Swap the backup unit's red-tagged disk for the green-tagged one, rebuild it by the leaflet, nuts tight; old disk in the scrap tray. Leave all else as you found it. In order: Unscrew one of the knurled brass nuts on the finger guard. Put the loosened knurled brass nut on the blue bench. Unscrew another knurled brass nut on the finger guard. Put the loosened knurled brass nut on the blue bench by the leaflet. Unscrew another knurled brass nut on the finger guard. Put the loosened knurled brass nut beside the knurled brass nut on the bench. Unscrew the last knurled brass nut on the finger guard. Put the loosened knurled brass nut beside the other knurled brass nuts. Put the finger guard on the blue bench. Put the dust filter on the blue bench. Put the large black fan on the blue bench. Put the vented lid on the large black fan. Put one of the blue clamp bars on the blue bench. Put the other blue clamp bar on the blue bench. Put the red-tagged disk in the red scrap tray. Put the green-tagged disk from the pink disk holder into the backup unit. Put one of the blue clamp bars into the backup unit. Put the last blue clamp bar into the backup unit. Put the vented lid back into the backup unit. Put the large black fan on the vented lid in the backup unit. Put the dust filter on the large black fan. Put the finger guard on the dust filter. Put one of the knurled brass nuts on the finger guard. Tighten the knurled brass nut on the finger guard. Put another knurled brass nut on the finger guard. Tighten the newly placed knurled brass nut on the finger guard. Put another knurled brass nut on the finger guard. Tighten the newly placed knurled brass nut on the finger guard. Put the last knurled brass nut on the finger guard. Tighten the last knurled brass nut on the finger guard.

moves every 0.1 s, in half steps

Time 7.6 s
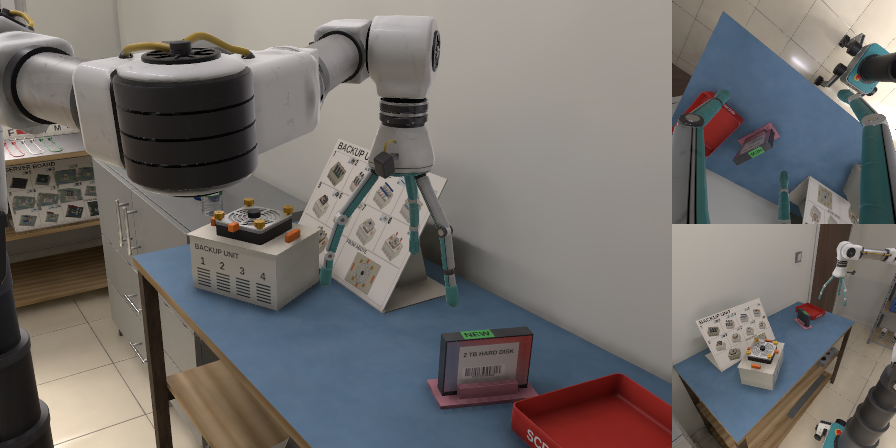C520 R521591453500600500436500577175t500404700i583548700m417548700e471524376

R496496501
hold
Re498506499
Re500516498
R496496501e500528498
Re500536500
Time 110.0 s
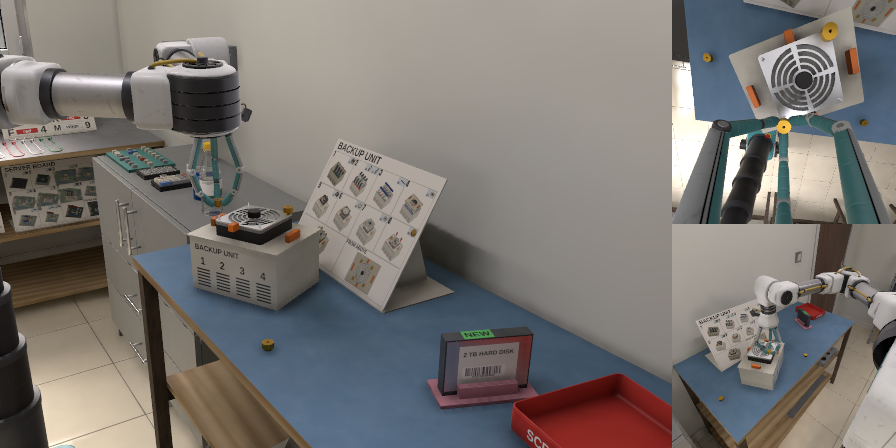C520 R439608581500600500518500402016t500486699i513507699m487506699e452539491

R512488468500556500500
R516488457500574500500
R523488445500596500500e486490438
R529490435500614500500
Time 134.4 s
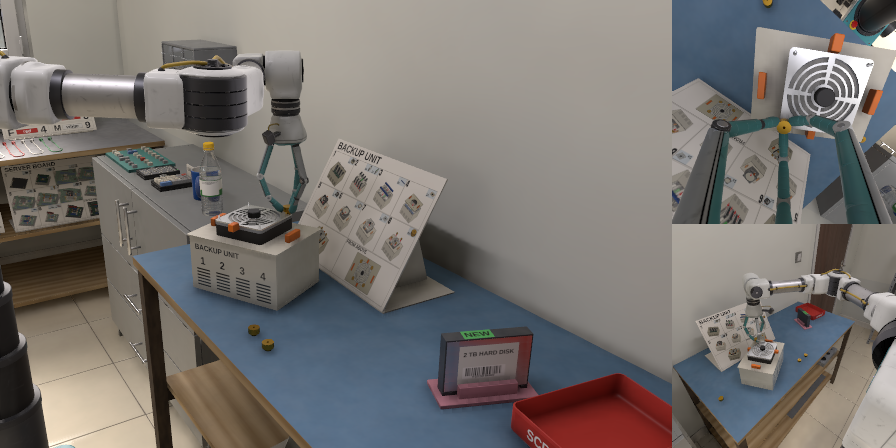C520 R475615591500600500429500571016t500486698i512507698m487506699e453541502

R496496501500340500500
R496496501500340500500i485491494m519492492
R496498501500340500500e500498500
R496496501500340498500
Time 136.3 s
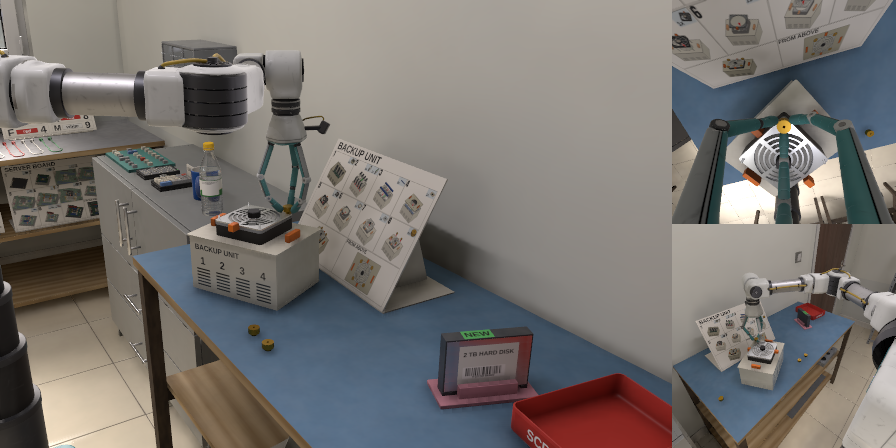C520 R475615591500600500470500405020t500484698i515507699m486508699e453540502

R498498500500634500500i501501500
R498496500500642500500i501501500e500500502
R498496500500644500500t500499500i502501500m498501500
R498496500500646500500t500498501e500500502
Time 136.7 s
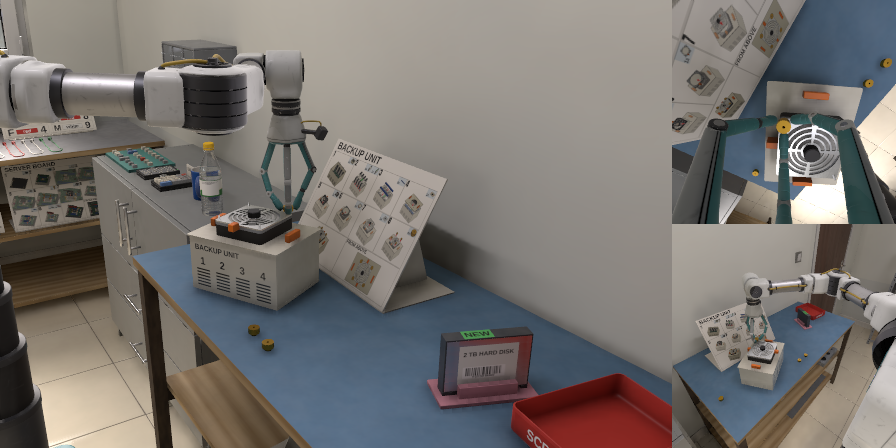C520 R475615591500600500412500452024t500482698i517509699m484509699e453541502

R496498501500646500500i501501501m498501501
R496498501500646500500
R496496501500646500500t500499500m499501500e500502502
R498496500500646500500
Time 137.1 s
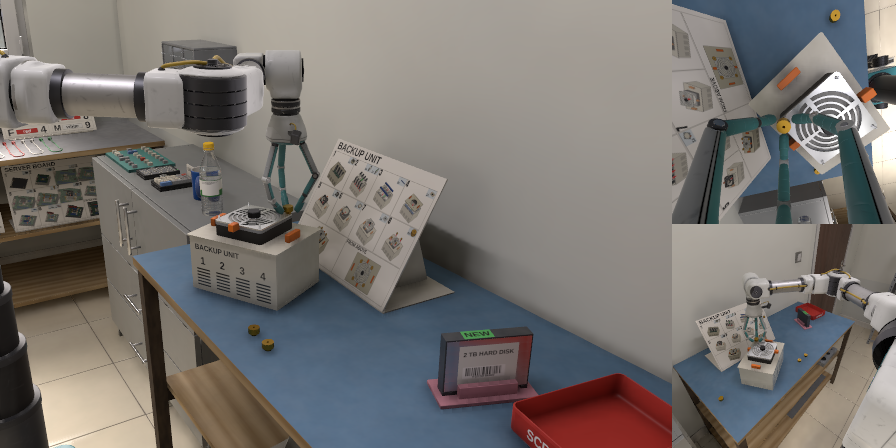C520 R475615591500600500405500532028t500480699i518510700m482510700e453541502

R498498500500646500500e500500502
R496498501500646500500
R496498501500646500500e500502502
R496496501500646500500
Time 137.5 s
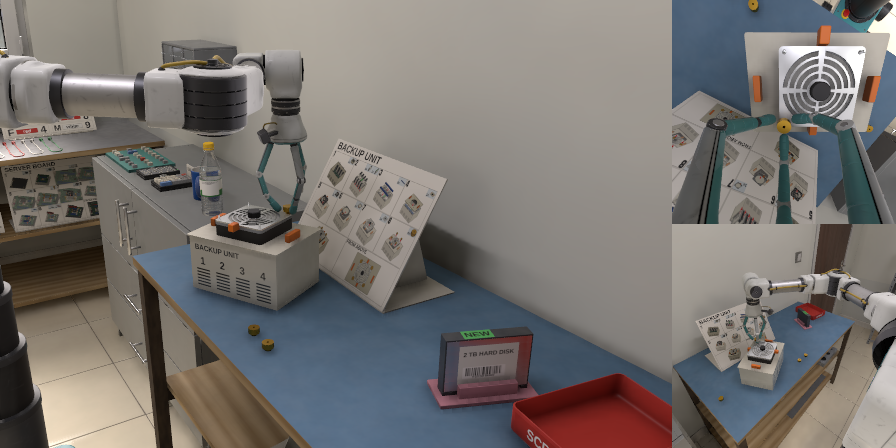C520 R475615591500600500449500586028t500479699i518510700m482510699e453541502

R496498501500646500500e500500502
R498498500500646500500
R498498500500646500500
R498496500500622500500
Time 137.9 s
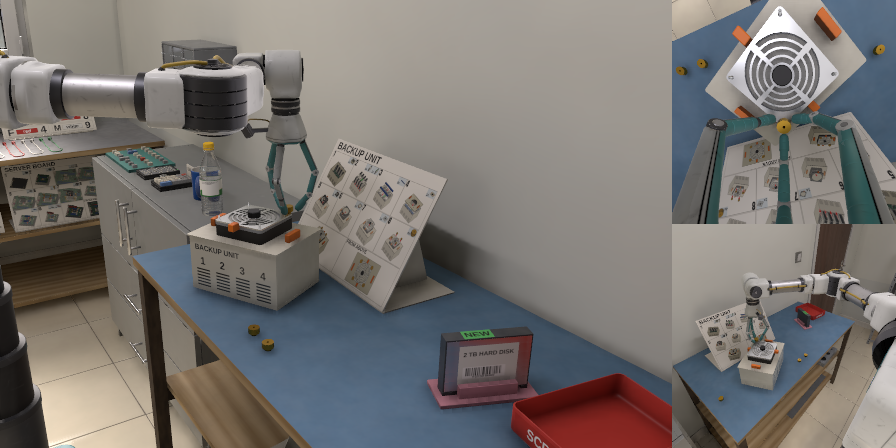C520 R475615591500600500538500592028t500479699i518510700m482510699e453541502

R496498501500578500500
hold
hold
hold
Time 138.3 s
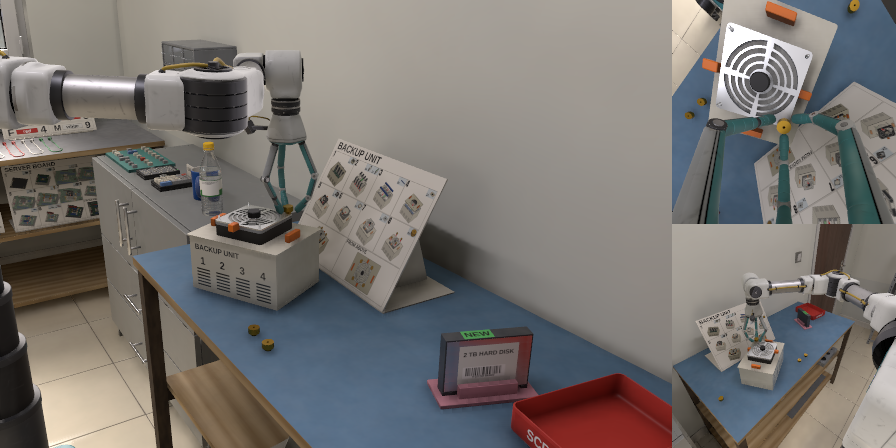C520 R475615591500600500567500574028t500479699i518510700m482510699e453542502

hold
Rt500502500i497499500m502499500
Rt500504500i495498500m503498500
Ri496498500m503498501
R498496500500494500500t500504501m503498501
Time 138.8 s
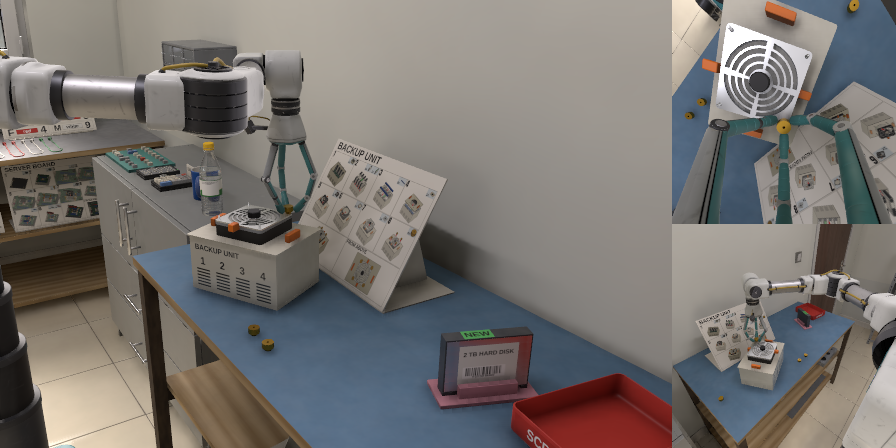C520 R475615591500600500567500574021t500483699i514508700m485509699e453542502

R498496500500456500500t500503500i495497499m504498499e500494498
R498496500500412500500t500507497i489493496m510494496
R496498501500376500500t500511496i485491494m514492494
R496498501500360500500t500509496i487491494m512495495e500498498
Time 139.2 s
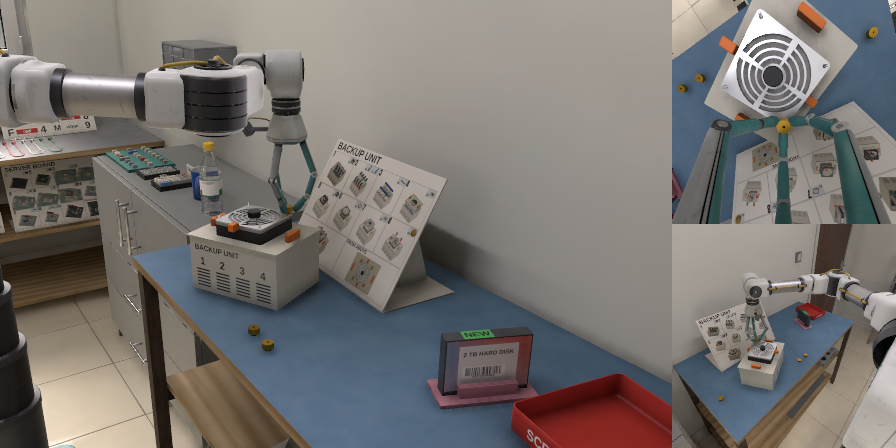C520 R475615591500600500535500594016t500485699i512508699m486506699e453541502

R496496499500354500500t500511496i484489493m516494494
R496496501500354500500t500512496i483488492m518493493
R496496501500354500500i483487492e500498500
R496496501500354500500t500512496m519494493
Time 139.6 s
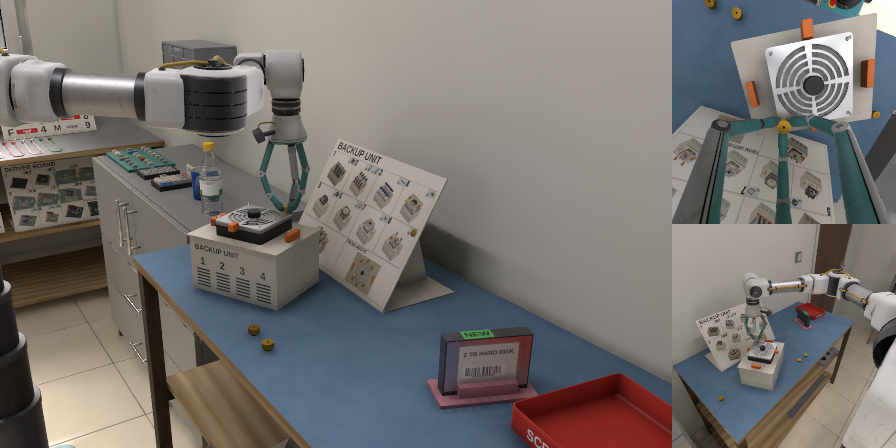C520 R475615591500600500456500590016t500486698i511508699m487506699e453541502

R496496501500354500500
R496496501500354500500e500498500
R496496501500354498500
R496496501501354498500
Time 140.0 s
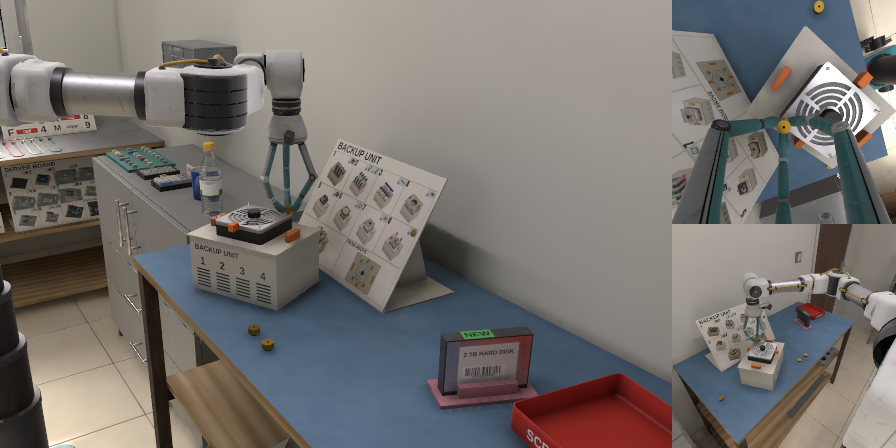C520 R475615591499600500408500539016t500486698i512507699m487506699e453541502

R496494501502354500500e501498496
R498494499500354500500
R498494499500354500500
R498492500500354498500i480489492m516493494e500498502
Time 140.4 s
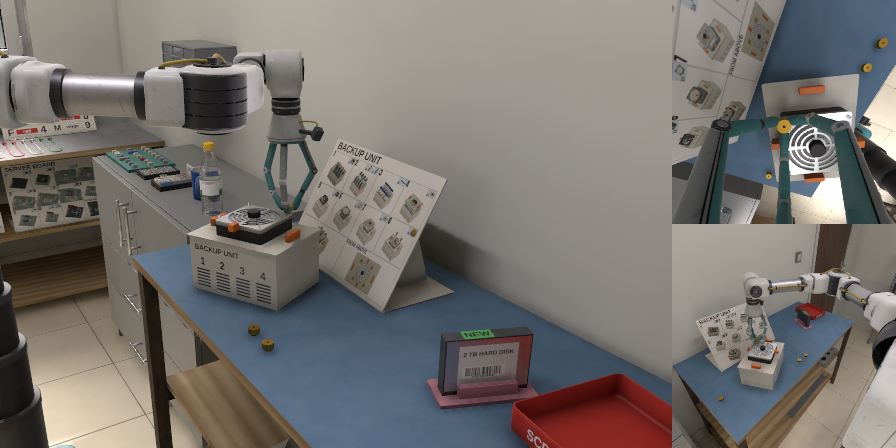C520 R475615591500600500414500450016t500486698i513506699m488507698e453540502

R498492500500354498500e500494500
R496492501500360498500e500494500
R496494501500398500500e500496500
hold
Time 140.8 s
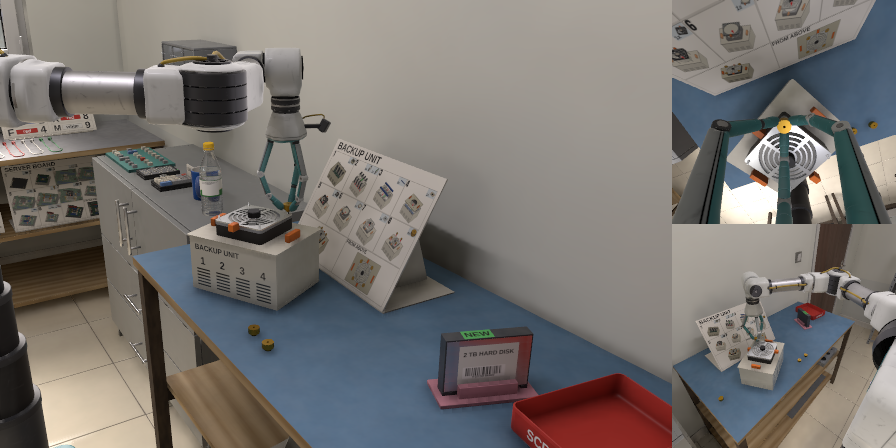C520 R475614591500600500473500404016t500486698i513507699m488507698e453539502

hold
hold
hold
hold
R498492500
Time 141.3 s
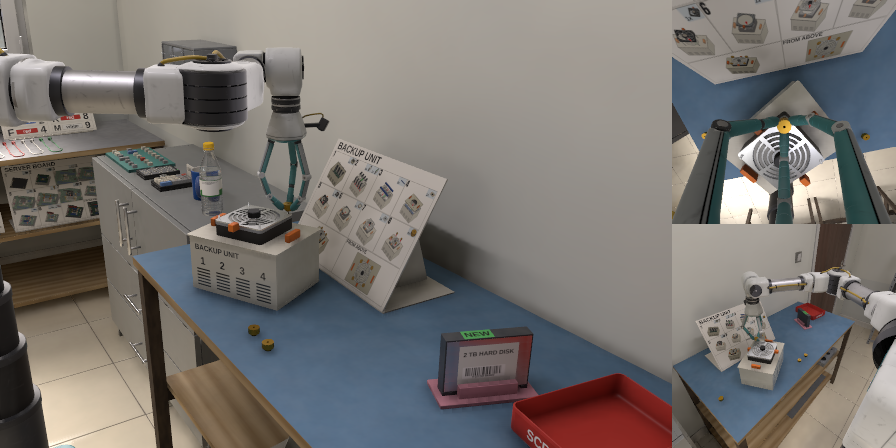C520 R475614591500600500482500402016t500486698i513507699m488507698e453539502

R498486500
R498476500
R496470501
R496470501
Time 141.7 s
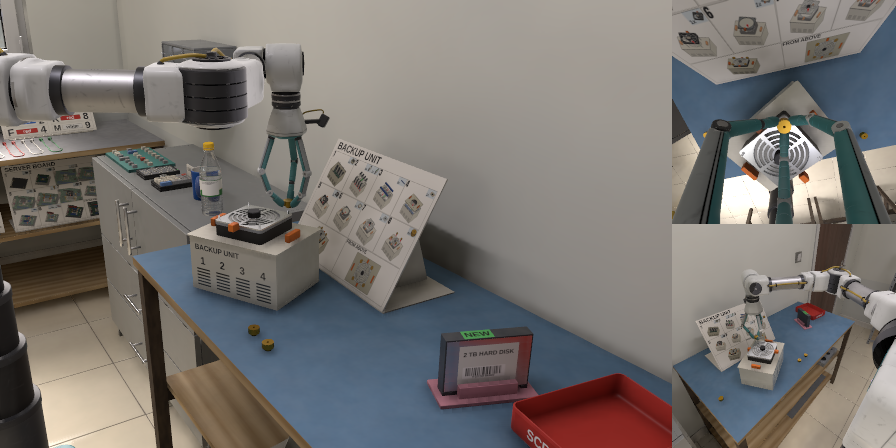C520 R475612591500600500481500402016t500486698i513507699m488507698e453538502

R496476501
R496484501i479489491
hold
hold
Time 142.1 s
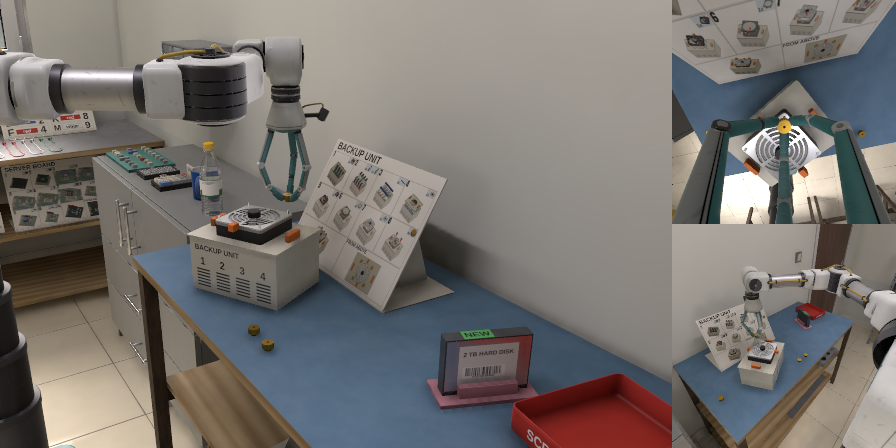C520 R475608591500600500481500402016t500486698i513507699m488507699e453537502

hold
R498496490500514500500
R499494480500528500500
R499492463500548500500
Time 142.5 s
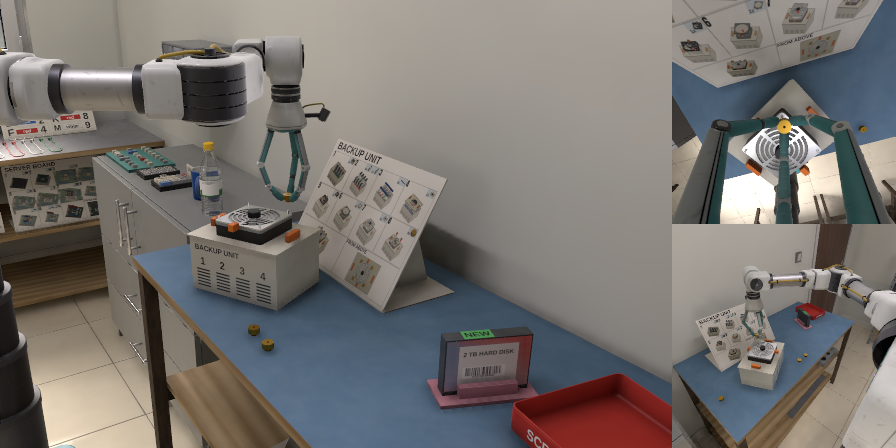C520 R475608590500600500473500404016t500486698i513507699m488507699e453537501

R500490452500564500500
R501492440500586500500e495498439
R502492429500604500500e491494432
R504496418498618500500e488498422
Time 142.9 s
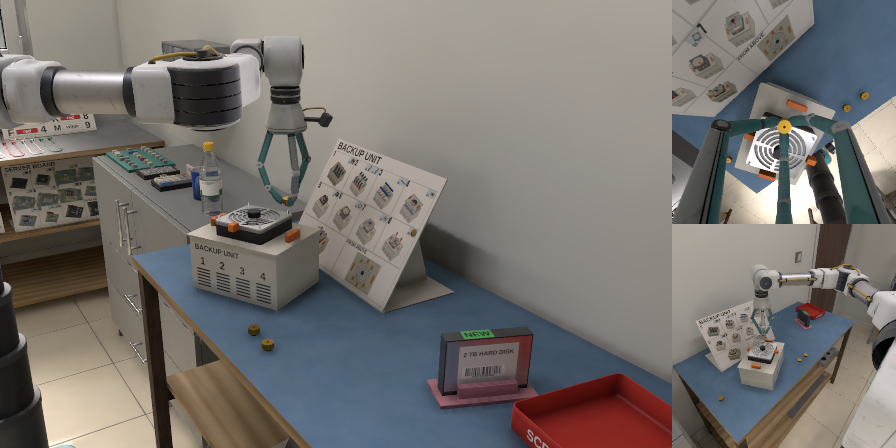C520 R476607580500600500431500428016t500486698i512507699m488507699e452537492

R504498410498626500500e483498420
R503510406498632500500e482506416
R503514406498634500500e479506417
R503524406498634500500e474512414
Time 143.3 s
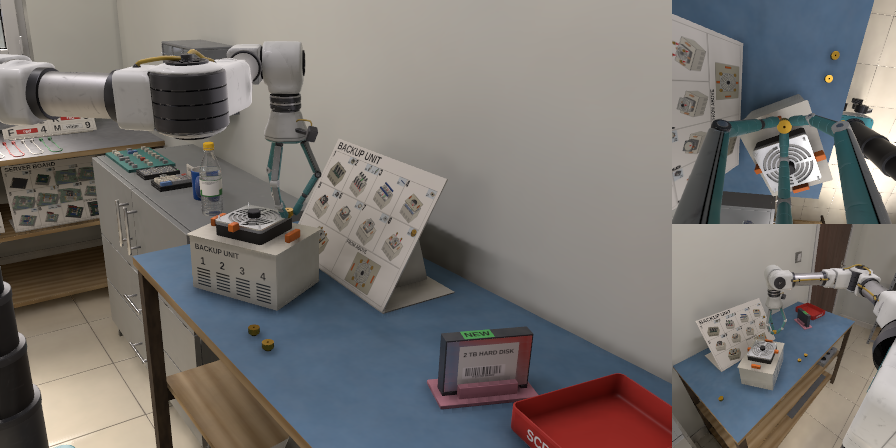C520 R477609564500600500400500493016t500486698i512507699m488507699e450537479

R503524408498634500500e473512420
R504530410498630500500e469516419
R501536417500622500500e468518426
R503542425500608500500e471518437
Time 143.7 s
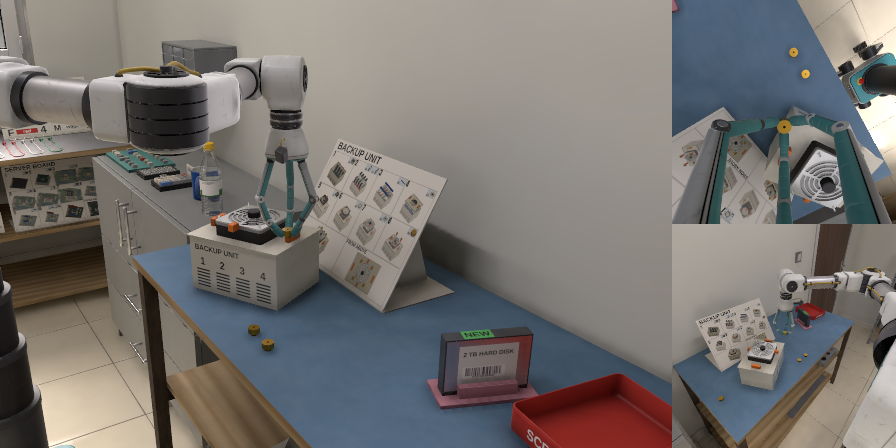C520 R478613551499600500416500554015t500486698i512507699m488507699e445539466

R502554435500594500500e474518447
R500572444498582500500e476524455
R500590452498572500500t501511497i478488490m515493495e481526466
R501608454500568500500
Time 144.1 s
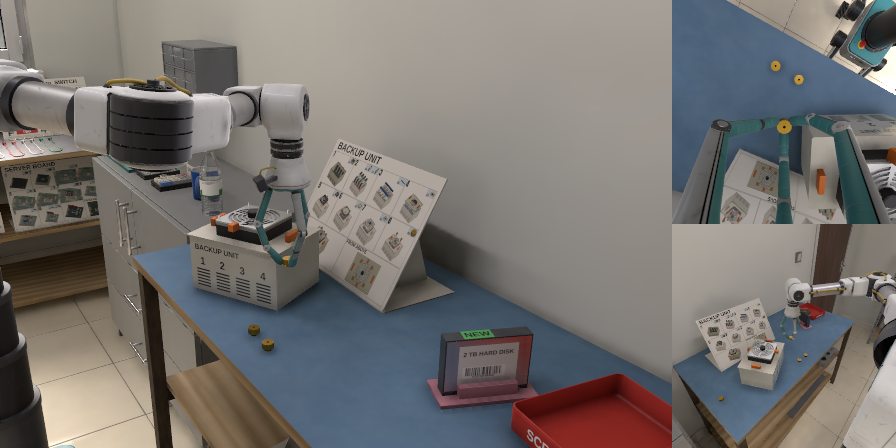C520 R479627541499600500456500590016t500486698i512507699m488507699e441542458

R501620454500566498500
R499616457500562498500
R499606463500554498500
R499586471500542500500
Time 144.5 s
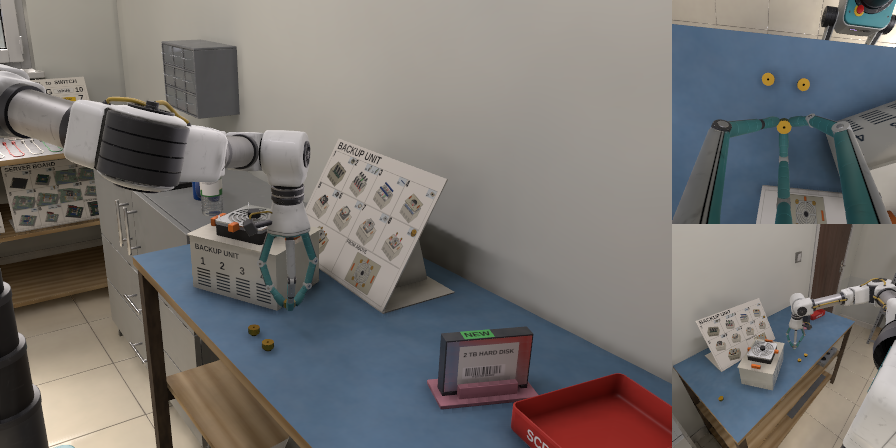C520 R479644534499600499485501599016t500486698i512508699m487507699e439548455

R498568478502530500500m517494494
R498548486502518500500
R498534492
R498522499
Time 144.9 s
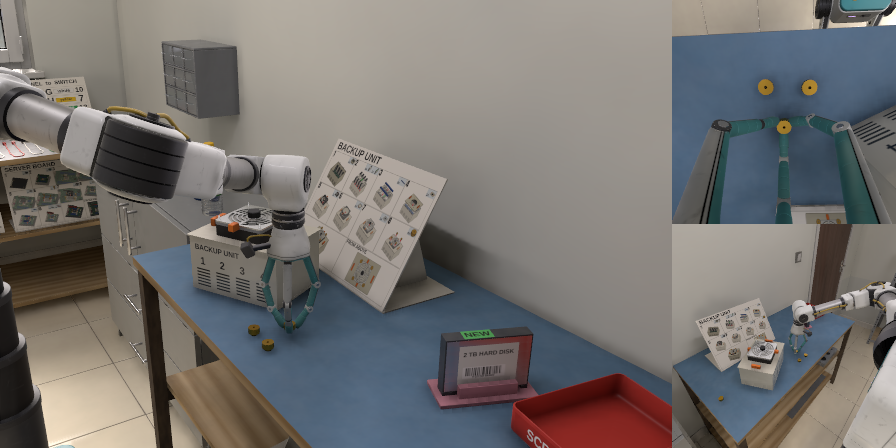C520 R479654531499600500499500600016t500486698i512508699m487507699e438551455

R497514503
R497508503500500498500
R496506501
hold
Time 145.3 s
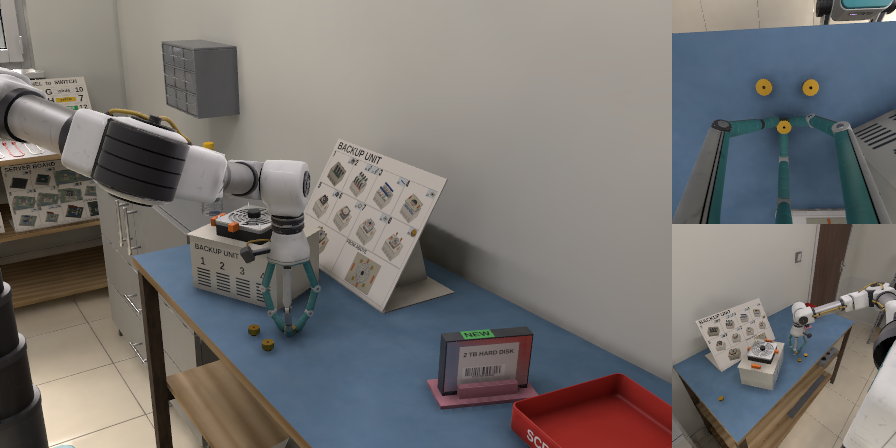C520 R479656532500600500499500600016t500486698i512508699m487507699e438552455

hold
Ri480487490m517495494
hold
hold
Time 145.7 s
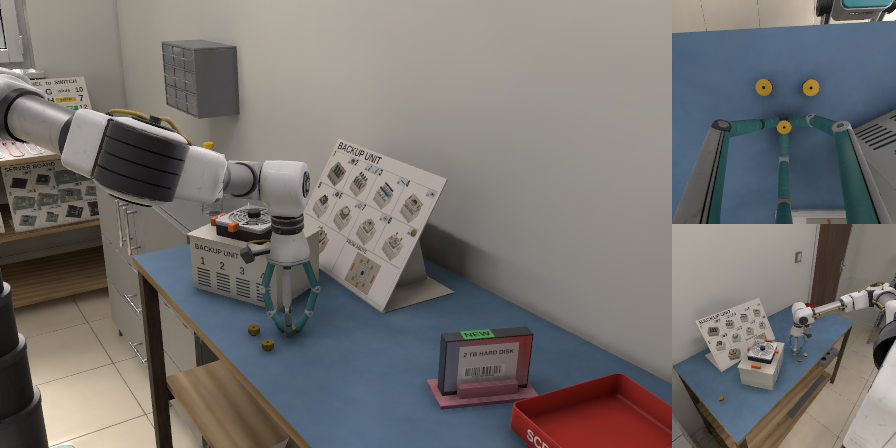C520 R479656532500600500499500600016t500486698i512507699m488507699e438553455

Rt500505498i489493496m508497497
Rt500501500i499500500m500499500
Rt500499500i500501500m499500500
R498494500t500499500i501501500m499501500
R498480500t500498500i501501500m498501500
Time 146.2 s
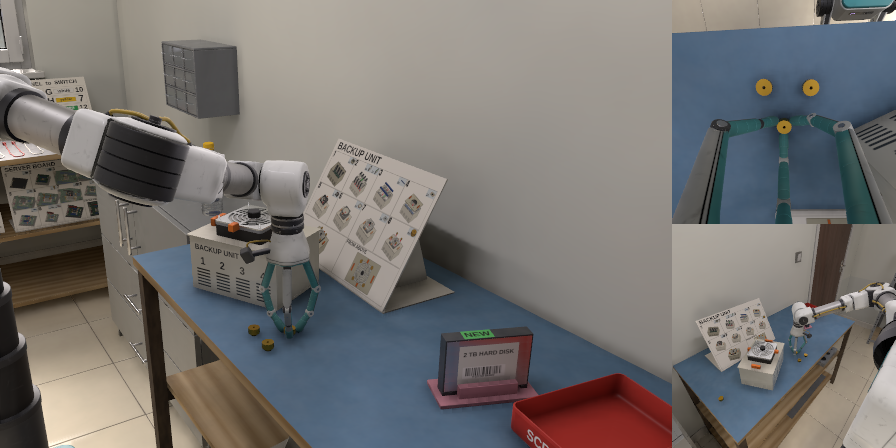C520 R479656531500600500499500600019t500484699i513509699m486508699e438553455

R496460501t500497500i502501500m498502500
R496434507500496500500t500491500i508504500m493505500e498476490
R491414515500490500500t500489500i510505500m490506500e500468494
R488392526500480500500t500492501i508504500
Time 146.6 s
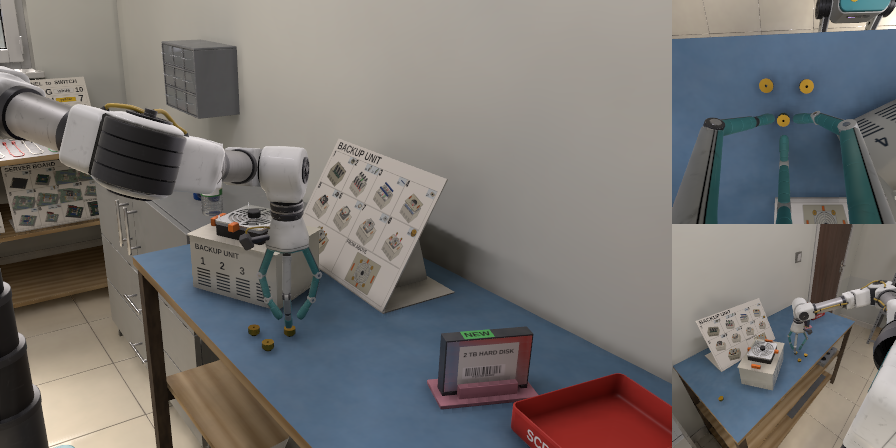C520 R479648532500600500497500600037t500475699i521513699m478513699e438549454

R484376533500474500500t500496501i504502500
R481362540500468500500
R478358543498464500500
R476368552498458500500
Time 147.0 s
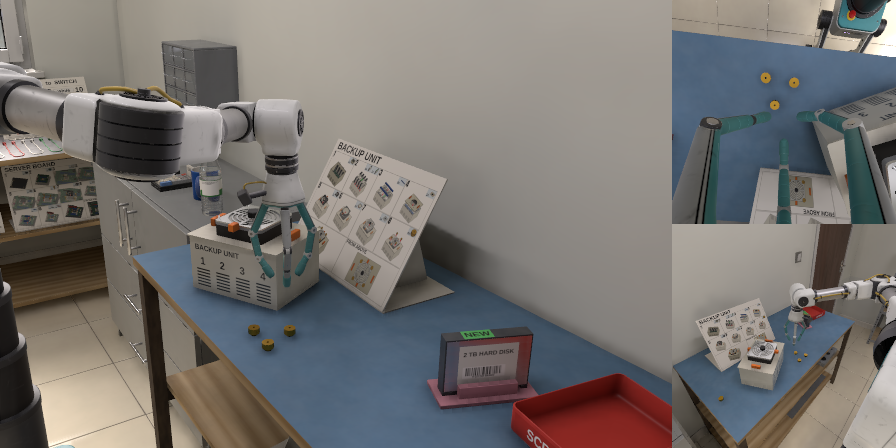C520 R477627538500600500481500598046t500471700i525515699m474515699e439544454

R472384561499452502500e521466534
R468408574499440502500e527470547
R461428591500426500500e533474566
R452450610500410500500e537480579
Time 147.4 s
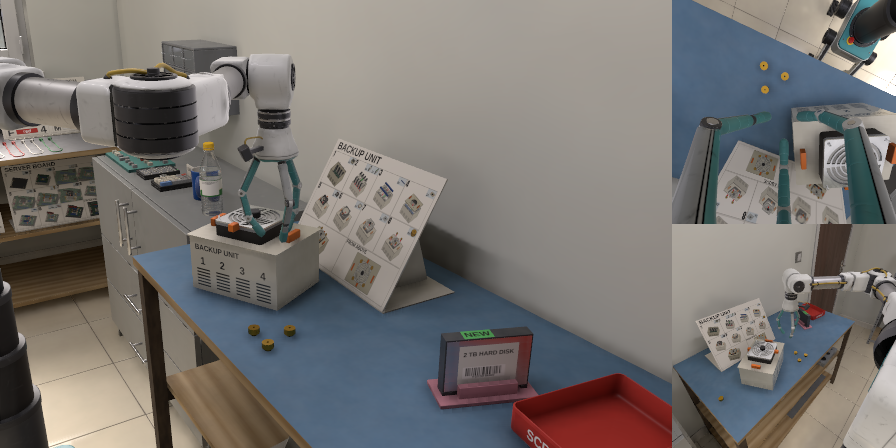C520 R472611549500600500451500587046t500471700i525515699m474515699e443538462

R446468626500398500500
R443478632500392500500
R443486632500392500500
R450490618500404500500
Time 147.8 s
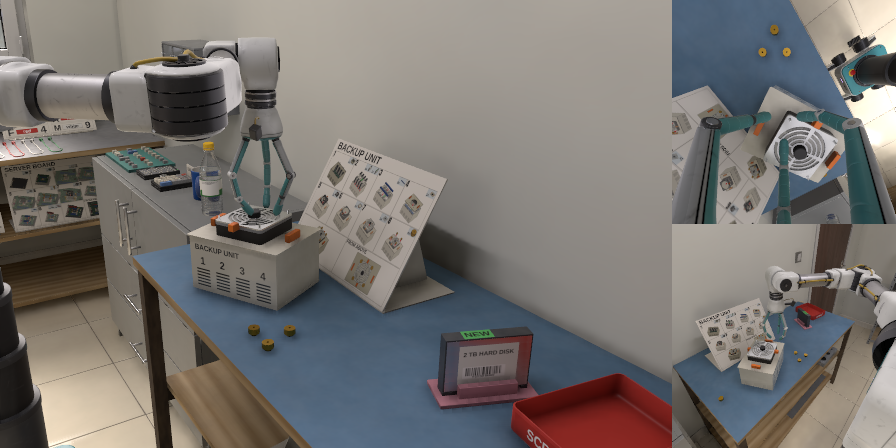C520 R464607570500600500411500546046t500471700i525515699m474515699e450537479

R458492600500418500500
R468494574500438500500
R474496552502456500500
R482496534502472500500
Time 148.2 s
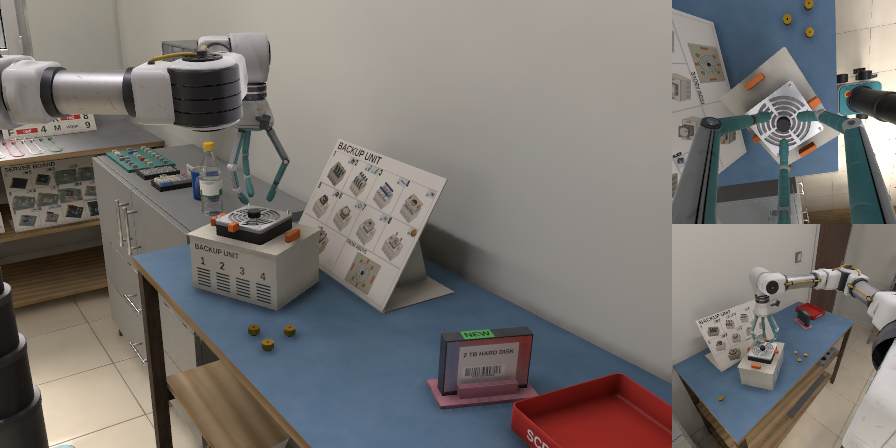C520 R458606584500600499400500507046t500471700i525515699m474515699e453537493

R489498519502484500500
R494498510500490500500
R495498505
Re500494498
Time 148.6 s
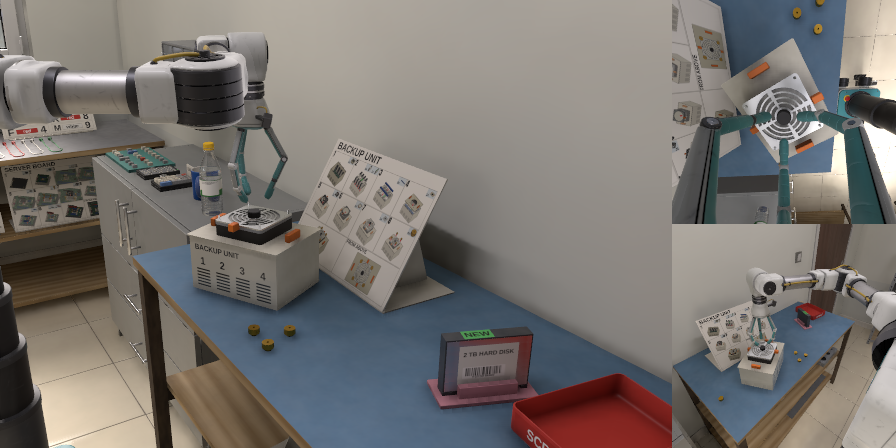C520 R457606586500600500400500499046t500471700i525515699m474515699e453537495

hold
hold
hold
hold
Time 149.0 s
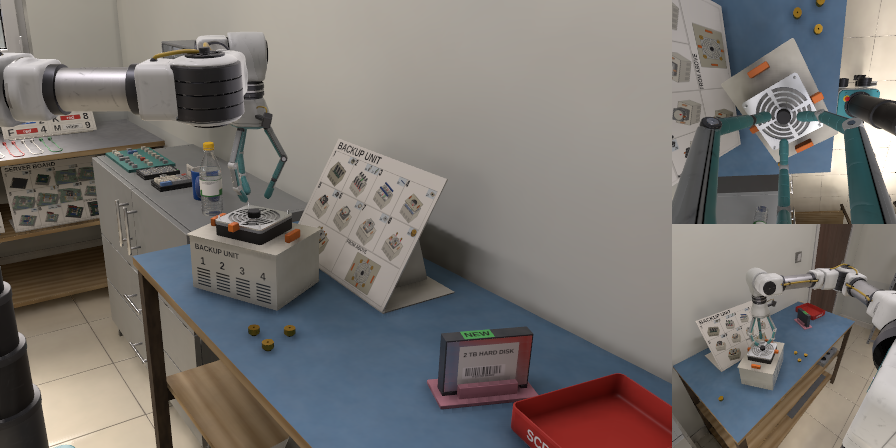C520 R457606586500600500400500499046t500471700i525515699m474515699e453536495

R498506500
R496516501
R496528501
R496534501
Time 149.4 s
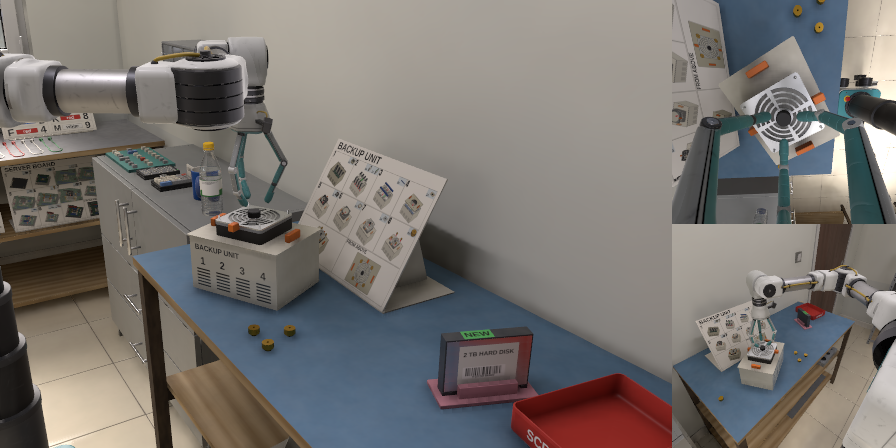C520 R457609586499600500400499499046t500471700i525515699m474515699e453537495

R498536500
R498534500
R498528500
R498520500
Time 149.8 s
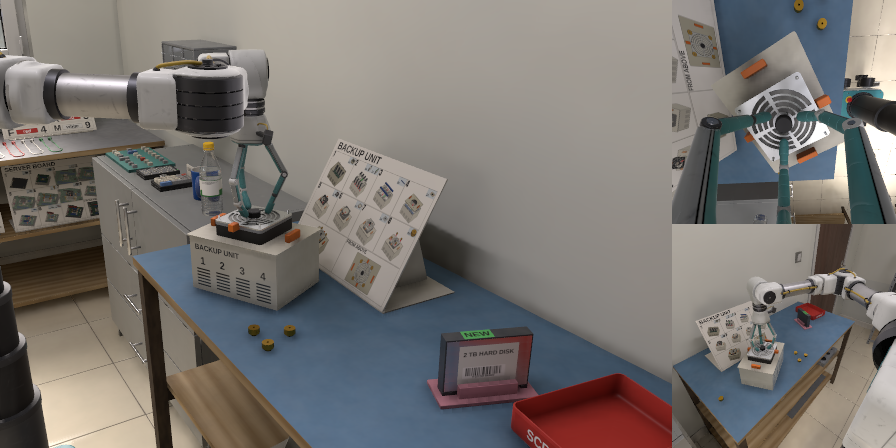C520 R457615586499600500400499499046t500471700i525515699m474515699e453540495

R496510501
hold
hold
hold
Rt500503500i498499500m502499500
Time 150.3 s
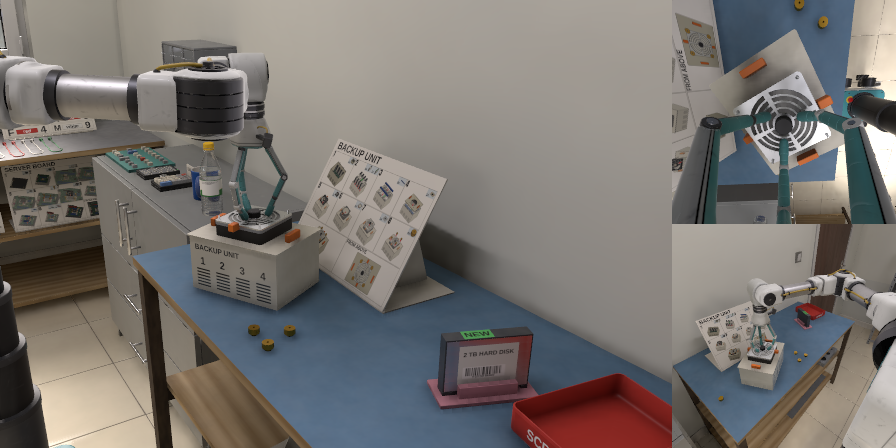C520 R457616586500600500400500499046t500471700i525515699m474515699e453541495

Rt500509500i493496500m507496500
Rt500512500i490494500m510494500
Rt500510500i490494500m510494500
R498498500i496498500m504498500
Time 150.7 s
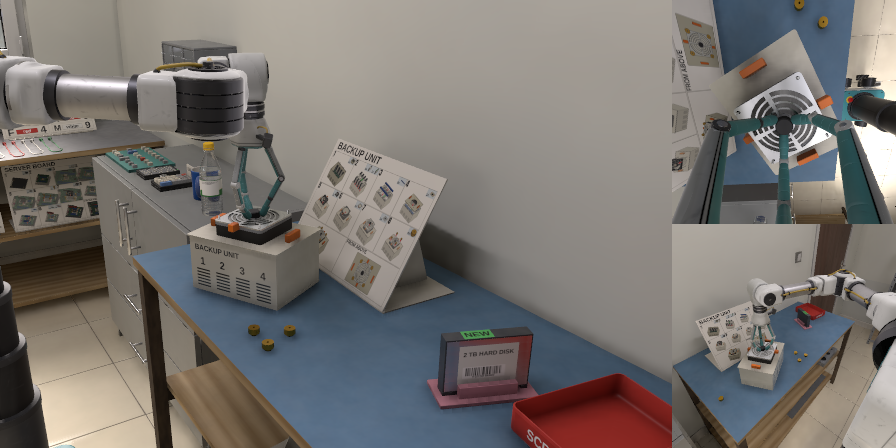C520 R457616586500600500400500499024t500483700i516510700m484509700e453541495

Rt500502500
Rt500509497i489494496m510494496
Rt500516494i480488492m520488492
Rt500521491i474484488m526485488
R496494501t500520492
R496488501m525485489
R496480501t500519493
R496474501
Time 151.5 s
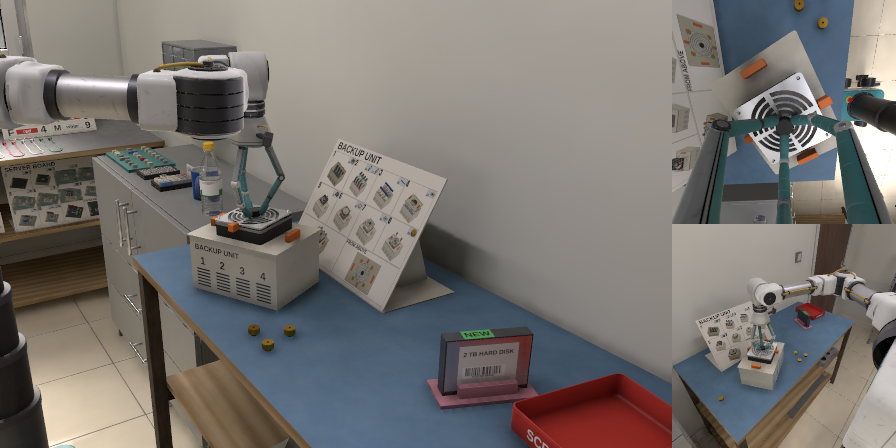C520 R457615586500600500400500499020t500485699i515509699m485509699e453541495

R496472501
R496472501
R496476501
R498482500
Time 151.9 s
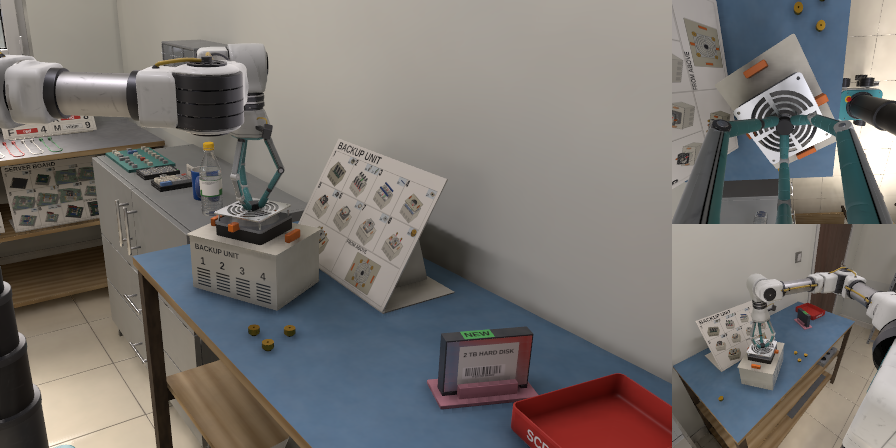C520 R457611586500600500400500499020t500485698i515509699m485509699e453539495

R498488500500502500500
hold
hold
hold
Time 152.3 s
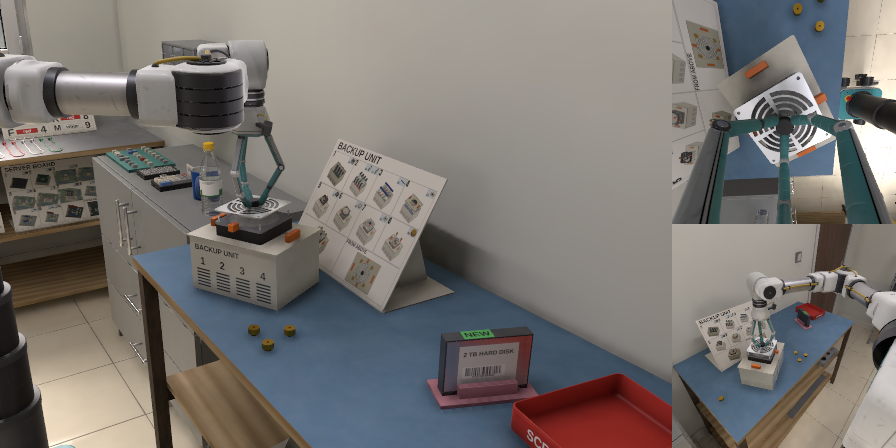C520 R457610586500600500400500500020t500485699i515509699m485509699e453539495

R498482499i474486489
R500466498
R505452495500502500500
R513450488500506500500e498474484
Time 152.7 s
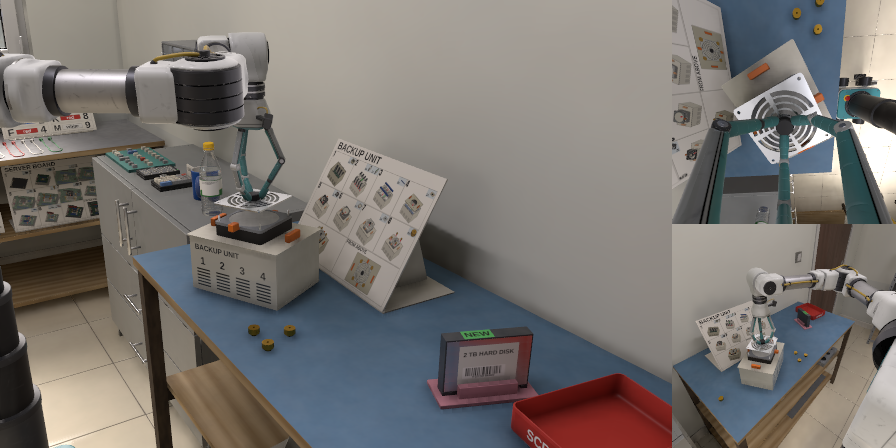C520 R458605586500600500400500500020t500485698i514509699m485509699e453537495

R529460476500510500500
R544474462500514500500
R563484447500520500500
R580492434500526500500
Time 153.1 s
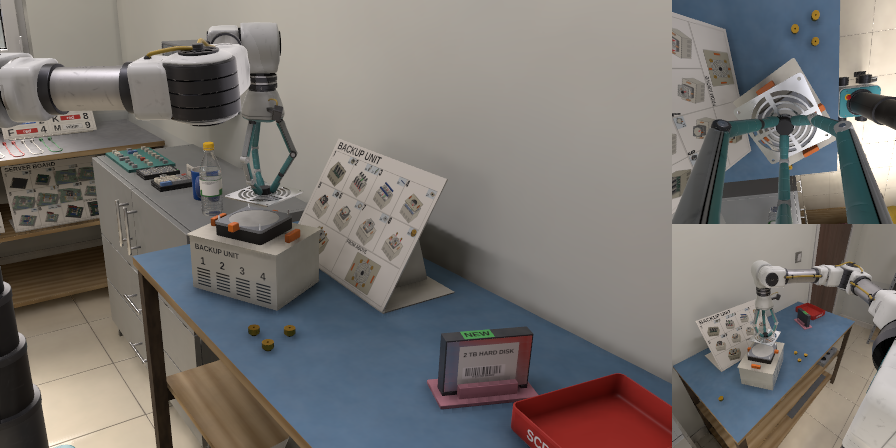C520 R464601581499600500400499507020t500485698i514509699m485509699e452534490

R595496422500530500500
R604498413500532500500e487502441
R605502411500534500500e489498449
R600506416500532500500t500518494i474485488m526485488
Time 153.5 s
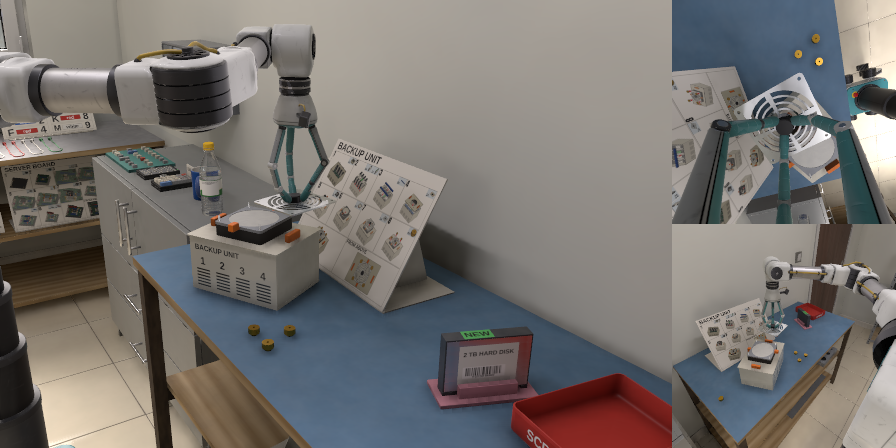C520 R483601566499600501404499527020t500485698i514509699m485509699e450535481

R587522428498528500500
R572536442500522500500
R553562455500518498500
R539586465500514498500
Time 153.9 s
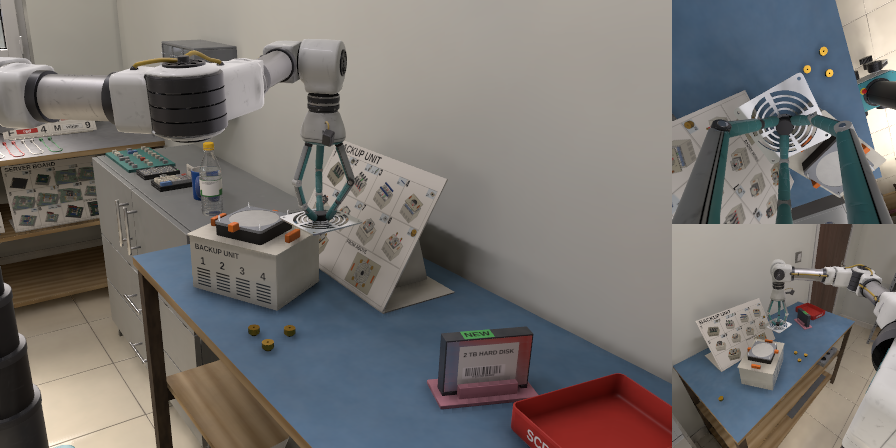C520 R495609556498600501408498539020t500485699i514509699m485509699e449537477

R528612474
R522628482500506500500e499550502
R517638485500506500500e497552505
R513640488500506500500e499548513
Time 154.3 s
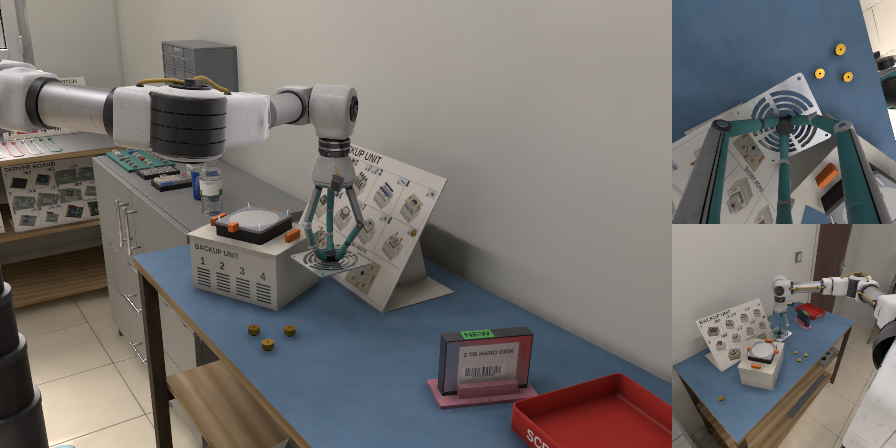C520 R499629553497600500410498543020t500485699i514509699m485509699e449545477

R510632489
R508616492500504500500
R504592493
R499572496
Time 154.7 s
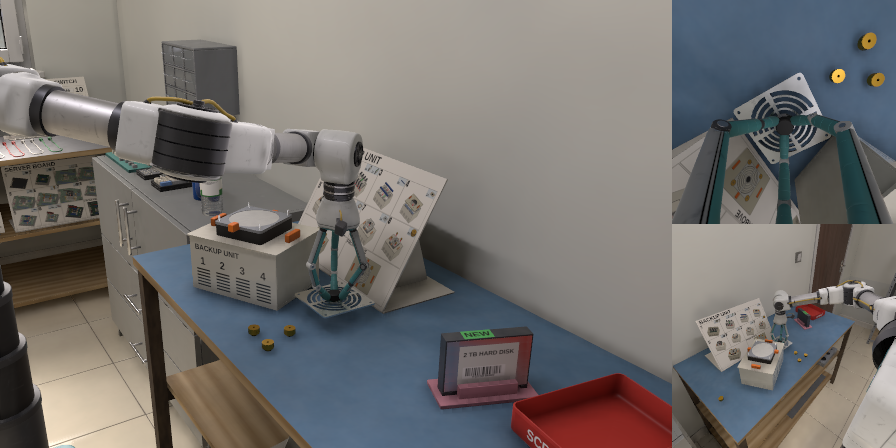C520 R501649551497600500411497545020t500485699i514509699m485509699e449552479

R498550499
R498534500
R498522500
R496514501
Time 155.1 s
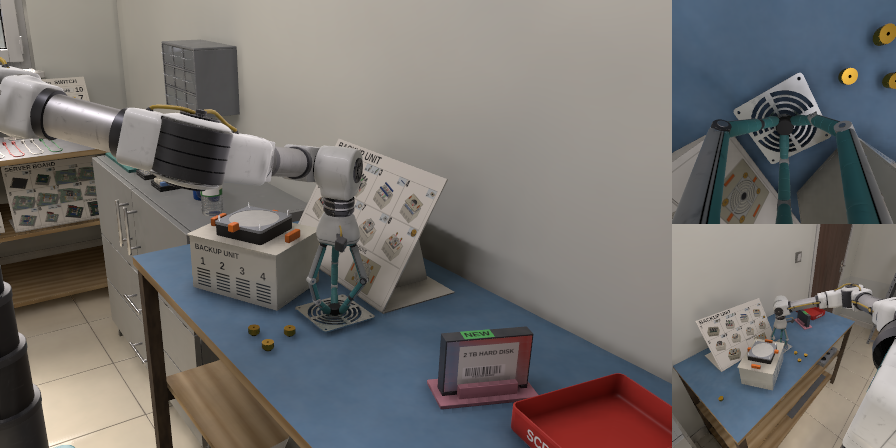C520 R501655551497600500411497545020t500485699i514509699m485509699e449556481

R496508501
R496506501
hold
hold
hold
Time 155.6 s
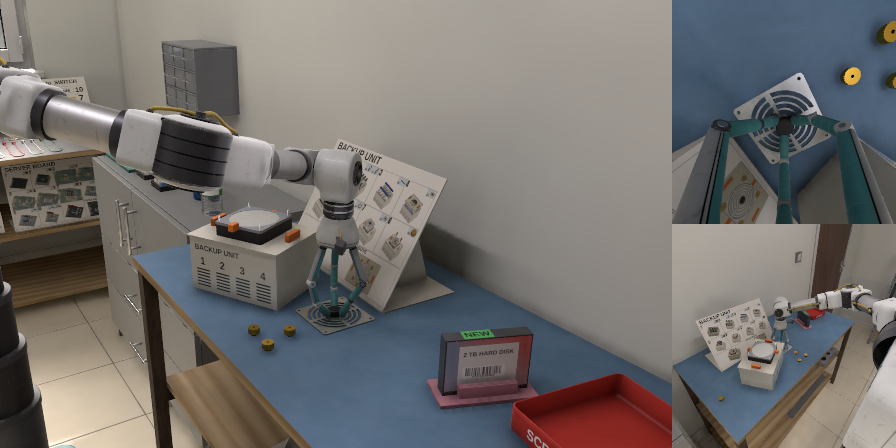C520 R501656551497600501411497545022t500484699i515510699m484509699e449556481

Rt500509497i486492495m514492495
Rt500501500i500500501m500500501
Rt500499500i501500500m499500500
R496496501t500499500i501501500m499501500
R496480501t500498499i501501499m499501499
R496460501t500498500i502501500m498501500
R498430500t500491500i507504500m493504500
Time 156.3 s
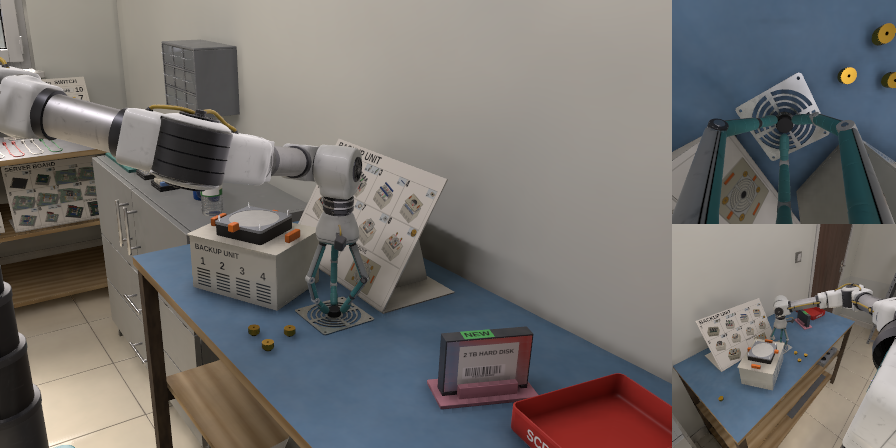C520 R501653551497600501411497545028t500481699i518511699m482511699e449556480

R498410499t500486501i512506500m488506500
R498384500t500483501i515508500m485508500e502450483
R496366501500500498500t500483500i515508500m485508500
R493352504500502498500t500483500i515508500m485509500
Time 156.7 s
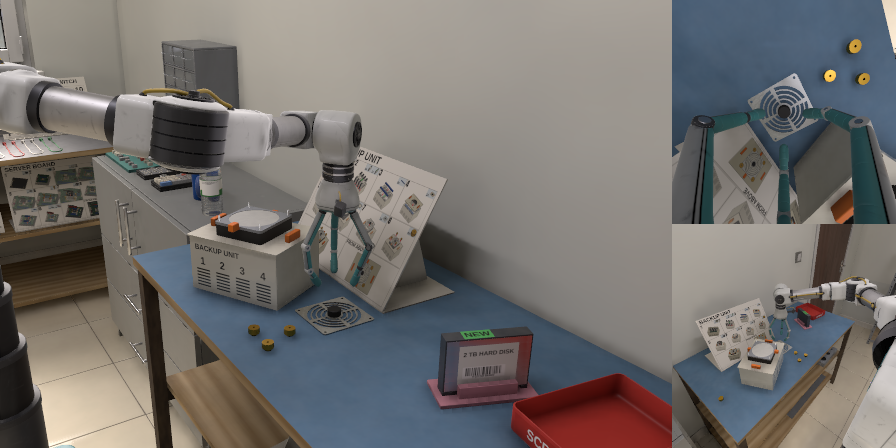C520 R501635551498600501411498545071t500458699i536521699m463521699e449549477

R487350507500506498500t500483500i515508500m485509500
R475358517500516500500t500483500i515508500m485509500
R464372528498524500500t500484500i514509500m485508500
R448394540498536500500t500484500i514509500m486508500e505460513
